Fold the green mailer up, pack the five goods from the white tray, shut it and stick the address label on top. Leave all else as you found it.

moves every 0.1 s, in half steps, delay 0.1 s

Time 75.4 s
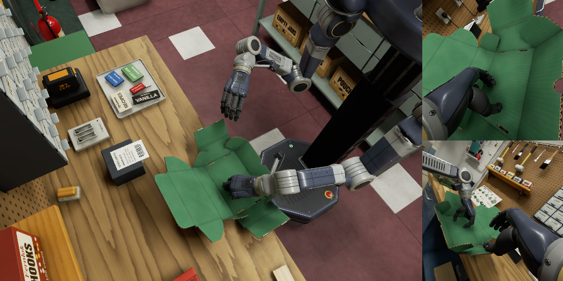C562 R526716392485581444479442422037t515521625i521573626m504573625r487574621l473577610e596737451 L532753337501600500596499474054t515487624i523419626m506417625r490460567l478461559e626729345

R525514486500512500500t500511497i500494499m500497499 L504410502t500517498i500484498m500484500
R525516486502514498500t500504499i500497500m500499500 L504410502
R525518484502514498500t500508498i500495499m500497499 L504412498502498500500i500500501
R526518482502514500500t500495501i500502500m500499500 L509418489508490501500
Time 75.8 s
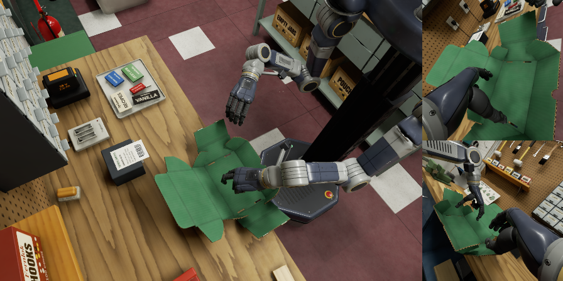C562 R531720389480582446471442424024t515529623i521568625m504570625r487570621l472572610e606737453 L533735337500600500597500475096t516511623i524393624m507394625r490460567l478461559e620725342

R528520481502516500500 L516428480516484505500
R530520481502516500500 L524450474521478506500
R530518481502514500500 L528472471523476506500
R528518481502514500500 L528484471525474508500
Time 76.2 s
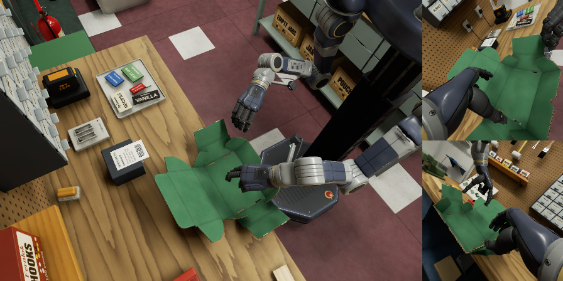C562 R536724385475583450462444427029t515525624i521569625m504569625r487570621l472572610e617736458 L535719333496599510599506486096t516512623i524394624m507394625r490460567l478461559e617722339

R526520482502516498500e531490529 L527484469525474508500
R526520482502516498500 L528484471525474506500
R526518482502516500500 L528484471525474506500
R526518482502516500500 L528484471523474508500
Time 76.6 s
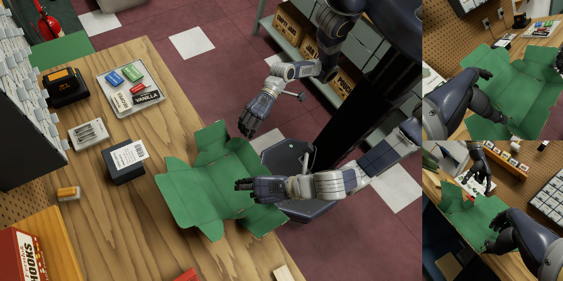C562 R542728381471584455453446431029t515525624i521569625m504569625r487570621l472572610e624734463 L541716327487596526599512507096t516512623i524394624m507394625r490460567l478461559e621724340

R528520481502514500500 L528484471523474508500
R529520483502516500500 L528484471525474508500
R527520484500516500500 L528484471525474508500
R524518482500514500500 L530484473523474506500
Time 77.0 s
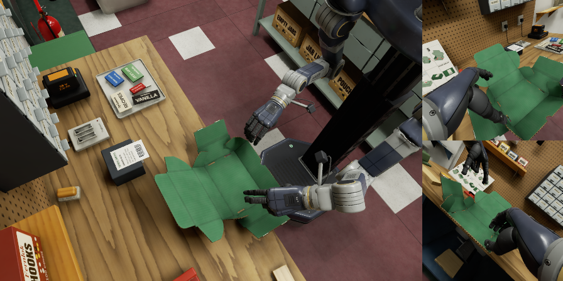C562 R548733377466585460445447436029t515525624i521569625m504569625r487570621l472572610e629732467 L546712321474588540594514529096t516512623i524394624m507394625r490460567l478461559e625727341

R525518484502514500500 L528484473523474506500
R521516486502512500500 L528484473525474508500
R521516488502512498500 L528484473525474508500
R519514488502512498500 L528484475525474508500
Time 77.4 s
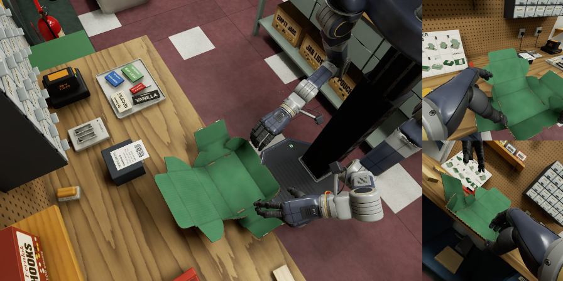C562 R552737373462585464438448441029t515525624i521569625m504569625r487570621l472572610e635730465 L552708315461578548586512550096t516512623i524394624m507394625r490460567l478461559e628729343

R517512488502510500500 L528486475523474508500
R512506495 L528484475523474508500
L528484475523476506500
L524486480521478506500
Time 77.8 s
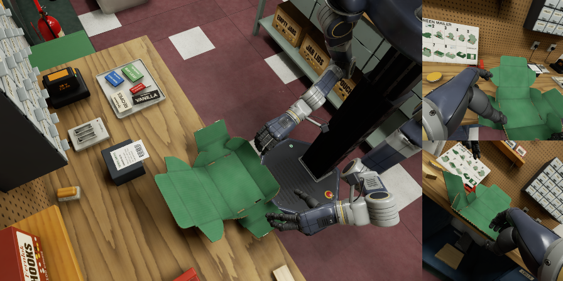C562 R556739371460586468434449445029t515525624i521569625m504569625r487570621l472572610e639728463 L557704310446566552573506568096t516512623i524394624m507394625r490460567l478461559e631731345

L519490484516482505500
L509494493510490503500
hold
hold
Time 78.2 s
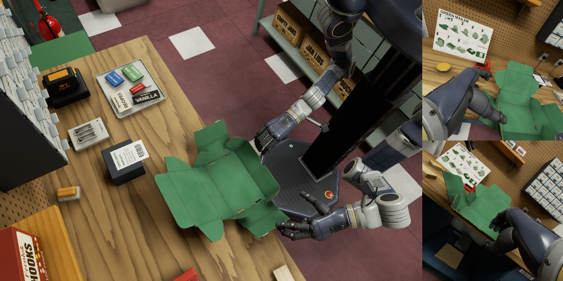C562 R556739371461586467434449445029t515525624i521569625m504569625r487570621l472572610e639728463 L560702306437557552563500577096t516512623i524394624m507394625r490460567l478461559e632732346

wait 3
R500498504 L500498504
hold
hold
R502500502
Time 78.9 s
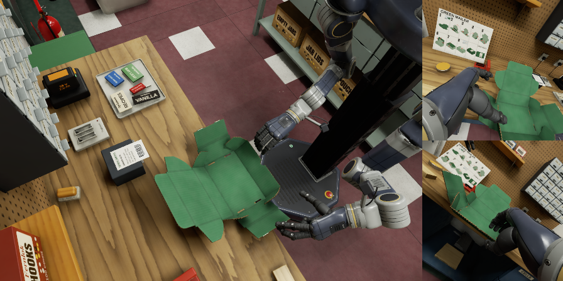C562 R556739371461586467434449445029t515525624i521569625m504569625r487570621l472572610e639728463 L560702306437557552564500577096t516512623i524394624m507394625r490460567l478461559e632732346

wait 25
R498502500
R488514495496500504500t500504500i500496500m500496500r500496500l500496500
R475528488495500507500
R471532485493500509500t500501500i500499500m500500501
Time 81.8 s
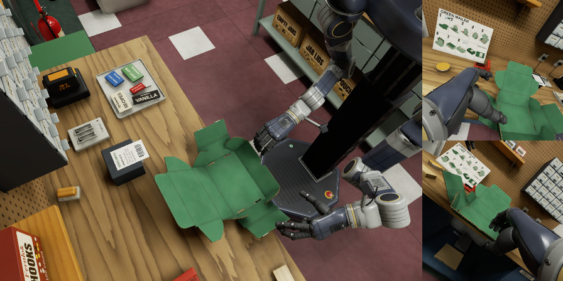C562 R555740370460585467434448446028t515525624i521569625m504568625r487569621l472571610e639728462 L560702306437557552564500577096t516512623i524394624m507394625r490460567l478461559e632732346

R471532485493500509500t500506499i500498500m500499500
R473530486493500507500t499500500i500499500
R477526488493500507500t500504499i500498499
R487516493t500498501i500500501
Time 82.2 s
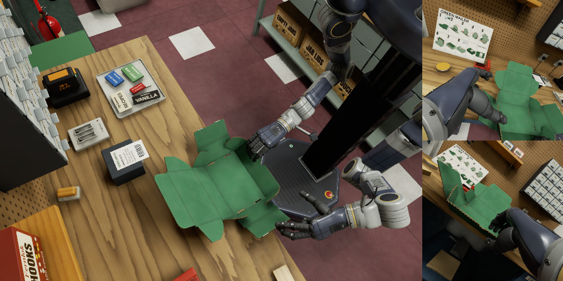C562 R548747366455581463437441448020t515530623i521566625m504566625r487566621l472568610e636730459 L560702306437557552563500577096t516512623i524394624m507394625r490460567l478461559e632732346

Rt500503500i500498500m500499500
Rt501508498i500496499m500498499
Rt500499500i500501500m500500501
Ri500502501m500501501
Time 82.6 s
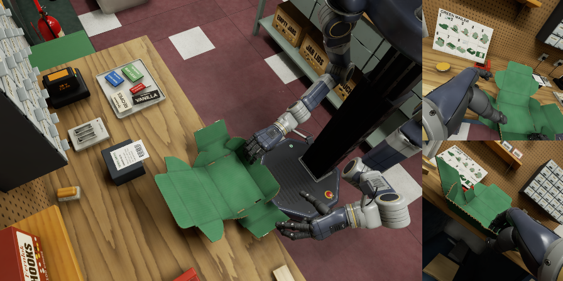C562 R546750365453580461439439450016t515532623i521563625m504565625r487566621l472568610e636730458 L560702306437557552563500577096t516512623i524394624m507394625r490460567l478461559e632732346

Rt499494502i500503501
hold
hold
R500498502t500503500i500497500m500497500r500498500l500497500 L504506500502498500500
R500498500502500498500t500506500i500495500m500494500r500496500l500494500 L506512495504496498500
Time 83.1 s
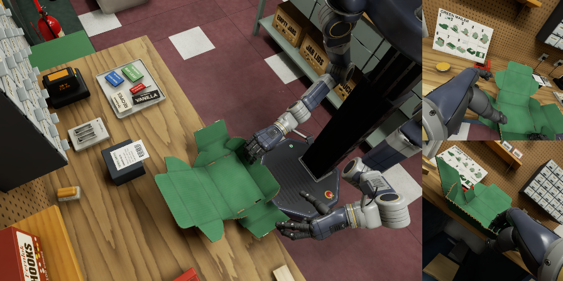C562 R546750365453580461439439449022t515528625i521565625m504565626r487566621l472568610e636730458 L560702306437557552564500577096t516512623i524394624m507394625r490460567l478461559e632732346

R500498500t500506500i500495500r500496500l500494500 L505512492504496498500
R500496500502500498500t500505500i500494500m500494500r500496500l500494500 L505512492504496498500
R500496502502500498500t500505500i500494500m500494500r500496500l500494500 L505514492504496498500
R500496502502500498500t500505500i500494500m500494500r500496500l500494500 L505514492504496498500
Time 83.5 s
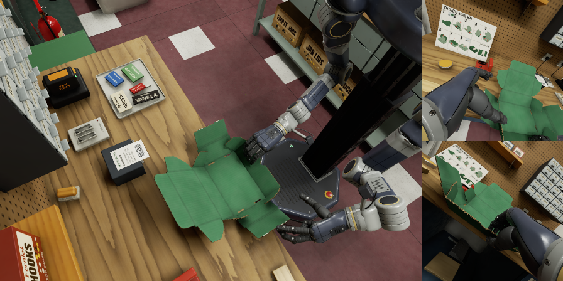C562 R546749365455581462438441449010t515534625i521560626m504559626r487562621l472562610e634731458 L561705304436557552561497579096t516512623i524394624m507394625r490460567l478461559e633732347

R500498502504500498500t500505500i500494500m500494500r500496500l500494499 L505514492504496498500
R496498498504500498500t500505500i500494500m500495500r500496500l500495499 L507514491504496498500
R479496490505496493500t501507497i500496498m500498498r500491500l500495500 L507514489506496497500
R460496483509490489500t502519492i499491495m500496496 L507516489506494497500
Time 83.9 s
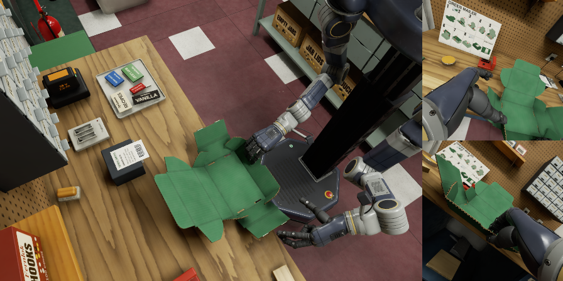C562 R545749365456582464437443447001t515538625i521554626m504553626r487557621l472554609e631732459 L562708302436556552559493581096t516512623i524394624m507394625r490460567l478461559e634733347

R456494482511486487500t503528486i499487493m501494495r500494500 L505518490506494495500
R458492484513486485500t503529486i499485493 L505518490506494495500
R463492485517486482500t503527487i499484493m501493497r501496498l501499500 L507516489504496498500
R465492485519484482500r501495498 L507516489504496498500
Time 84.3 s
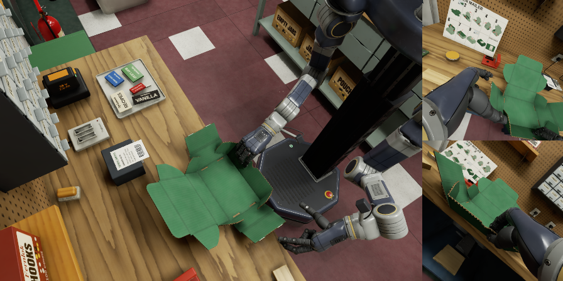C562 R537748361467589468437454438000t516541624i522554625m505553625r487550622l472551610e610737458 L563712299435555552555487583096t516512623i524394624m507394625r490460567l478461559e635733347

R465492485519482482500 L507516489506494497500
R463492485519482482500r501497498 L507518489506494497500
R461492485521480484500 L507518489506494497500
R461492485523480484500 L507516487506494495500
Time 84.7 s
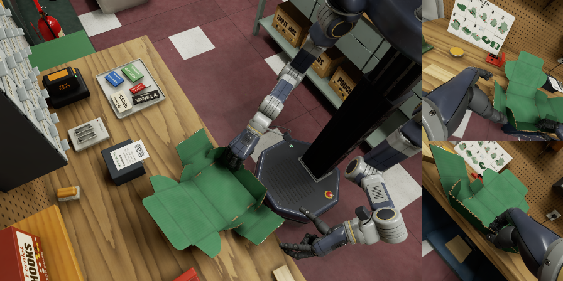C562 R529747357483596478441472424000t516540624i522554625m505552625r488548621l473550610e585735454 L564716296434554552552483584096t516512623i524394624m507394625r490460567l478461559e636733348

R462494483523482484500 L507516487506494495500
R466494481523482486500t501527487r500499500 L507516489506496497500
R466494481523482486500 L507516489504496498500
R468496483523482488500e426440460 L507514489504496498500
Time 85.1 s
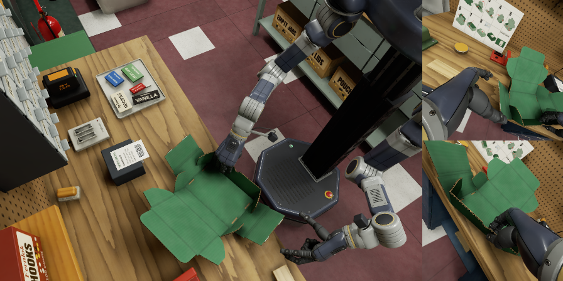C562 R521746354496600494451493413000t517540624i522554625m505552625r488548621l473550610e564726447 L565720294433554551548478585096t516512623i524394624m507394625r490460567l478461559e637733348

R470498483523482490500 L505514492504496498500
R473498484523482490500 L505512493504496498500
R477498484521484490500 L505512493504496498500
R478498484519486492500 L505512492504496498500
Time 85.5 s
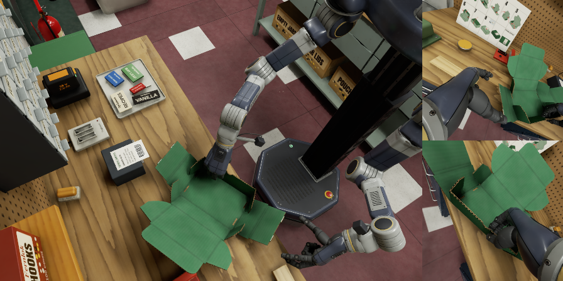C562 R515746351504600509462510408000t516540624i522554625m505552625r488548621l473550610e550713438 L566723291433554551545475586096t516512623i524394624m507394625r490460567l478461559e637734348

R481500486518488494500 L505512492504496498500
R485500487516488497500 L505510493504496498500
R493504493510492499500i497483492r500498499
R500506500
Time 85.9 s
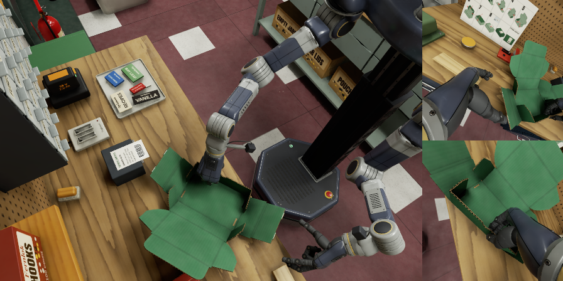C562 R510746347508597524473526407000t516540624i522554625m505552625r488548621l473550610e545703428 L567726289432553551542471586096t516512623i524394624m507394625r490460567l478461559e637734348

R500506504
hold
hold
hold
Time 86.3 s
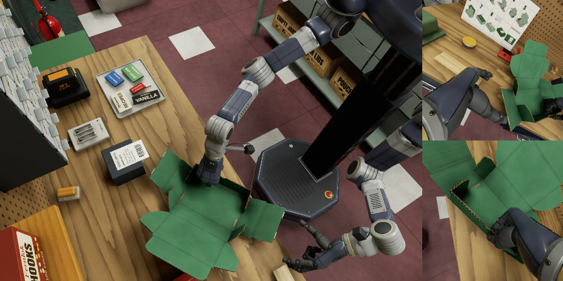C562 R510746347507596525475526407000t516540624i517554625m505552625r488548621l473550610e545702426 L567726289432553551541471586096t516512623i524394624m507394625r490460567l478461559e637734348

hold
hold
hold
hold
hold
Rt501527487
hold
hold
hold
hold
hold
hold
Rt500527487i503483492m500494497
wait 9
Rt499527487i503482492
hold
hold
Ri501483493
L496506500496502502500
L486520495489510507500
Rt499526487i503481491 L475536492483516510500
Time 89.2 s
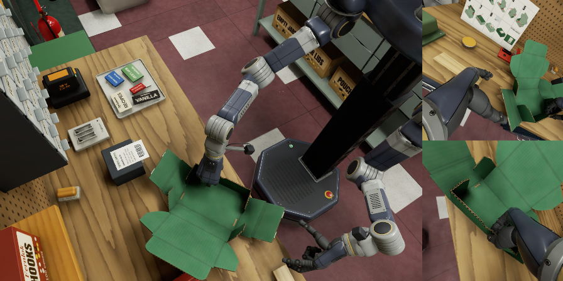C562 R510746347507596525474526407000t515541624i516554625m504553625r488548621l473550610e545702426 L567727289432553550542472586096t516512623i524394624m507394625r490460567l478461559e637734348

L467544491477518512500
Ri502482492 L463546493475520512500
Rt498527487i500485494m500495498 L458542498479518510500
Ri498487495 L454534502485512507500
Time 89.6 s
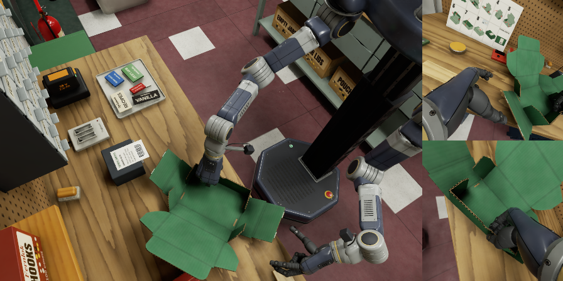C562 R510746347507596525474526407000t516540624i521554625m504552625r488548621l473550610e545702427 L561735287434555551554487583096t516512623i524394624m507394625r490460567l478461559e638734348

Rt495527487i497489496m500497499 L453524510492506505500
L455514512500500502500
Rt496527487i498486494m500496498 L457506510512498497500
L460500506522498494500
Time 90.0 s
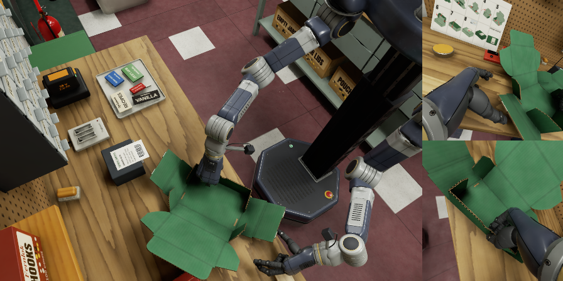C562 R510746347507596526474526407000t517540624i522555626m504552625r488548621l473550610e545702427 L550742288436557552561496579096t516512623i524394624m507394625r490460567l478461559e636733348

L464494503529496491500
Ri499485493 L466492503533496491500
L466492505533498491500
L466492505533498491500
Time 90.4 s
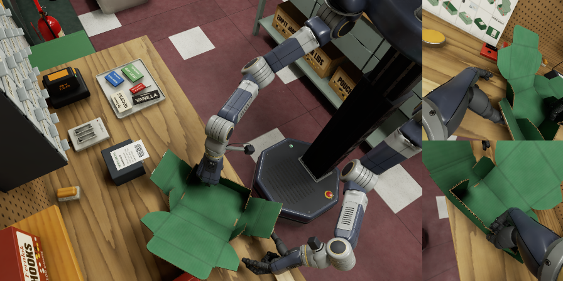C562 R510746347507596526474527407000t516540624i520554625m504552625r488548621l473550610e545702427 L541741289438548562559477578096t515512623i524394624m507394625r490460567l478461559e629729343

Rt496527487i500484493 L466492505535496491500
L464492507534496493500
L465492511530498495500
L463494513526498498500
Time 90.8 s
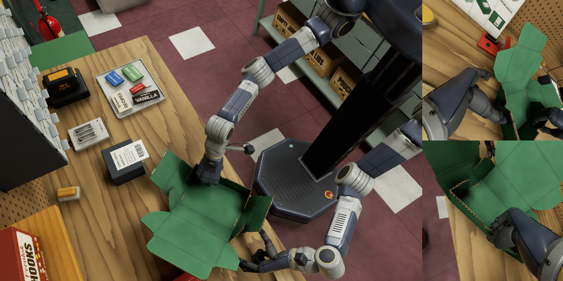C562 R510746347507596526474527407000t516540624i520554625m504552625r488548621l473550610e545702427 L535740290439536570555456571096t515512623i524394624m507394625r490460567l478461559e622724337

Ri499485494 L463496515522496502500
L465498517516496505500
L470498519513496507500
L480496524509494507500
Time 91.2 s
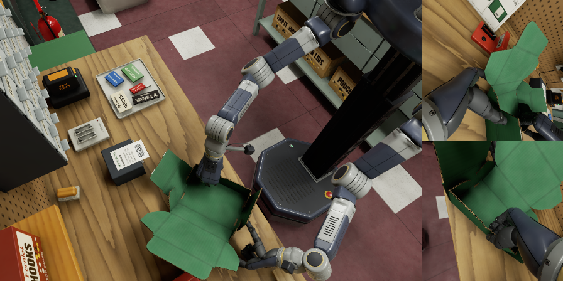C562 R510746347507596526474527407000t516540624i522554626m504552625r488548621l473550610e545702427 L526738293437521575554443562096t515513623i524394624m507394625r490460567l478461559e617721336

L496496528501494508500
L511496531493494509500
L515494531491494509500
L515494533491494507500t500499499
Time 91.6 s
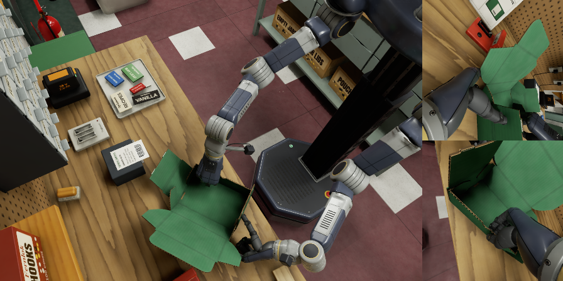C562 R510746347507596526474527407000t516540624i522554626m504552625r488548621l473550610e545702427 L524738298433516573555445563096t515512623i524394624m507394625r490460567l478461559e619724341

L513496531493494509500t500498500i500501500
L513496531493494509500t500497500
L511496529493492507500t502496501
L509496529494492505500t501496501
